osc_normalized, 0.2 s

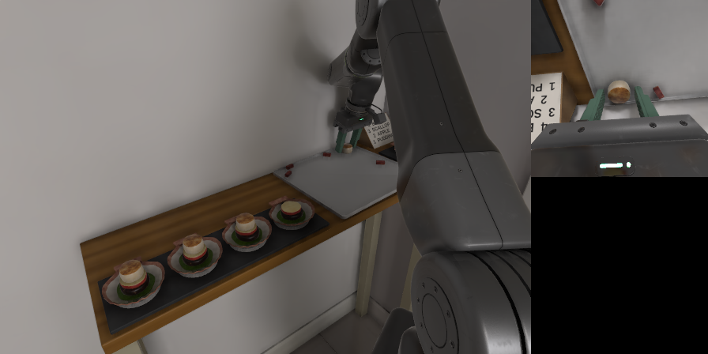R 471 -595 22, 22 -8 -97, 35 94 0, 49. Base. Camera 104 265 443, 54 -68 -49, -80 -60 -6

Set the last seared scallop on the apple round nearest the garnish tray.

[0.000, 0.000, 0.000, -0.002, -0.004, 0.000, 0.11, 0.000, 0.000, 0.000]
